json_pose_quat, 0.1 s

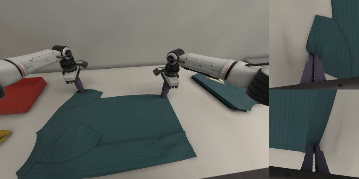R 595 -181 816, 3 0 -100, 99 16 3, 7. L 629 339 820, 4 1 -100, -99 -16 -4, 3. Base. Head 0 45. Camera 152 0 1306, 71 0 -71, 0 -100 0
{"right": {"position": [0.595, -0.181, 0.816], "rotation": [0.010, 0.648, 0.762, 0.010], "gripper": 0.007}, "left": {"position": [0.629, 0.339, 0.820], "rotation": [0.016, -0.763, 0.647, -0.010], "gripper": 0.003}, "base": [0.000, 0.000, 0.000], "head": [0.001, 0.787]}

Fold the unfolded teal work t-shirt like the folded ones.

{"right": {"position": [0.591, -0.181, 0.826], "rotation": [0.031, 0.648, 0.761, 0.033], "gripper": 0.008}, "left": {"position": [0.616, 0.337, 0.853], "rotation": [0.042, -0.762, 0.646, -0.036]}, "head": [0.000, 0.786]}
